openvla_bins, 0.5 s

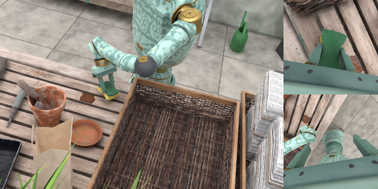R -262 -446 1584, -15 73 67, -51 -64 58, 110. L -160 -28 1725, 19 93 33, -77 35 -54, 42. Camera 1217, 15 -73 -67

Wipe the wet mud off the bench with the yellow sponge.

128 128 128 128 128 128 255 81 126 121 118 178 174 93
